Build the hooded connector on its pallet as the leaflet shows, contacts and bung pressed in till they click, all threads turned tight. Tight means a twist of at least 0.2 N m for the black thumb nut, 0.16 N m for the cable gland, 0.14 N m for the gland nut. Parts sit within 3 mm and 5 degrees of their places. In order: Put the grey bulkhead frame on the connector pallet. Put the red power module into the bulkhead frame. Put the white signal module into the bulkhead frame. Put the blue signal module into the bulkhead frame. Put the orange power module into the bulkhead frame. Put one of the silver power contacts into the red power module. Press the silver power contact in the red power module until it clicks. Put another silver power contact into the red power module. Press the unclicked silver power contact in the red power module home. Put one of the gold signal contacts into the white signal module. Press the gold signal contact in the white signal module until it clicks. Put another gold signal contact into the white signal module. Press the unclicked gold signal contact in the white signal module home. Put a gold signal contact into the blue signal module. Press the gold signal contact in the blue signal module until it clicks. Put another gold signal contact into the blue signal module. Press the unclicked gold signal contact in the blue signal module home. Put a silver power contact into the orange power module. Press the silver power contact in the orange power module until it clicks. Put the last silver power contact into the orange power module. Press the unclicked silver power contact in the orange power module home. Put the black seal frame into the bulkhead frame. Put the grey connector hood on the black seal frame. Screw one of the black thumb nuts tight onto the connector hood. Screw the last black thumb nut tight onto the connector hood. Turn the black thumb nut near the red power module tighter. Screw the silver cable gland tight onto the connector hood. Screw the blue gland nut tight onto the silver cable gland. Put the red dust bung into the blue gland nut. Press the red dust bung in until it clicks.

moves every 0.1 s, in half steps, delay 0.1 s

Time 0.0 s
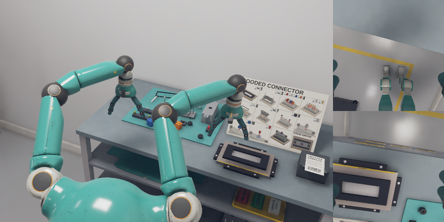C533 R574708522500600500402500520126t500425646i512574647m488574647e508667492 L468706556500600500598500478126t500575645i512426647m488426647e406662515

hold
R500492500e499506506 L501492498e498504506
R499474497e502512516 L499474497e494506513
R500456496503500499500e506506518 L499456497503500499500e496498514
R499446497e510496513 L499444497e502490510
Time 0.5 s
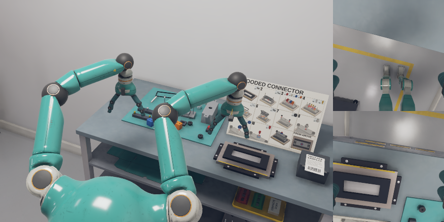C533 R574704522500600500402500520126t500425646i512574647m488574647e508668494 L468702555501600500598500478126t500575645i512426647m488426647e406663516

R499442497e516490509 L501442498e510484507
R500448500e516484503 L500450500e512480503
R501468503e515488500 L502468501e511480500
R502490505497500501500e513498501 L502490505497500501500e509492499
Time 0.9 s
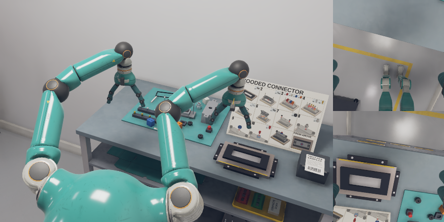C533 R573691521501600501402500520126t500425646i512574647m488574647e511665495 L468690555501600501598499478126t500575645i512426647m488426647e408658517

R502506505e507508503 L502510505e507508505
hold
hold
hold
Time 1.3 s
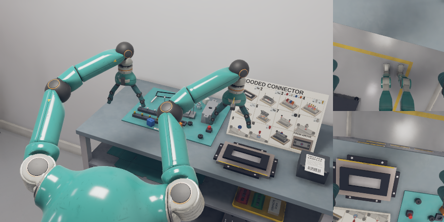C533 R574693522500600500402500520126t500425646i512574647m488574647e512667496 L468691556500600500598500478126t500575645i512426647m488426647e409659518

L499496497
R506500496503504499500
R519500491506508496500e498486495
R539500480511514494500e497470488
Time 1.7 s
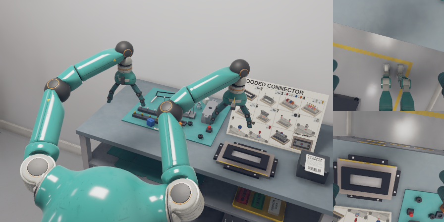C533 R575693521502600502403501522126t500425646i512574647m488574647e512666496 L468691556500600500598500478126t500575645i512426647m488426647e408659518

R557498468519524491500e498460484
R570502463523530488500e504460485
R576500461524530489500e514466487
R570498463525528491500e521476492
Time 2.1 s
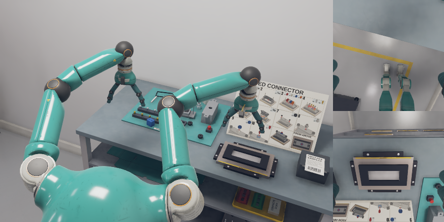C533 R588692515509599514408503539126t500425646i512574647m488574647e513659493 L468691555500600500598500478126t500575645i512426647m488426647e409659518

R559504469521524492500
R548500475518518493500
R531500483512512497500
R518500488507508499500
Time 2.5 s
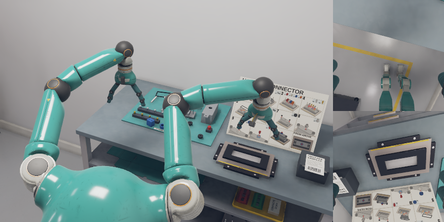C533 R600692509518594528416500554126t500425646i512574647m488574647e518656492 L468691556500600500598500478126t500575645i512426647m488426647e409659518

hold
R502500501
hold
hold
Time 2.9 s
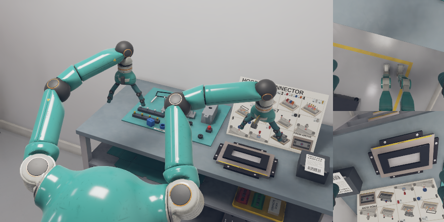C533 R601692508519594528417500555126t500425646i512574647m488574647e519655492 L468691556500600500598500478126t500575645i512426647m488426647e408659518

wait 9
B502500502
B509502510
B519505522
B530507535
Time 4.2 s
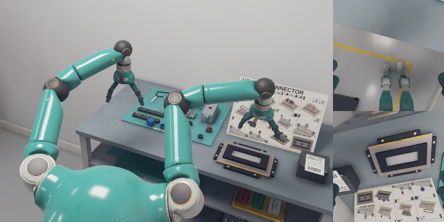C533 R599692515518594530415499553126t500425646i512574647m488574647e516655497 L464690558500600501598500481126t500575645i512426647m488426647e405659520

B540510546
B548512556
B555514564
B560516571
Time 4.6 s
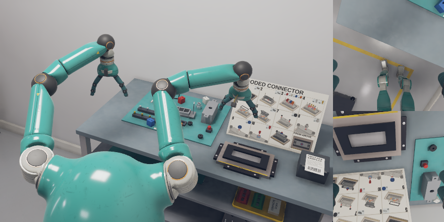C533 R583693550513594531409499541126t500425646i512574647m488574647e506656517 L443691575500600500600500495126t500575645i512426647m488426647e394659527

B563518574
B565519576
B565519576
B562518574
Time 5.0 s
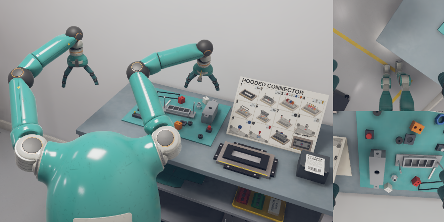C533 R547693602506594533402500520126t500425646i512574647m488574647e480656551 L405691595500600500599500517126t500575645i512426647m488426647e368659537

B557516569
B552514563
B546512554
B538509544
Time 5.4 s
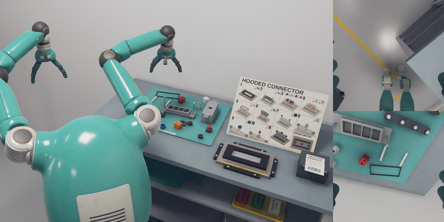C533 R505693640500594534400500500126t500425646i512574647m488574647e449656578 L368691605500600500593499536126t500575645i512426647m488426647e342659540

B528506533
R504498495 B517504521
B507502508
hold
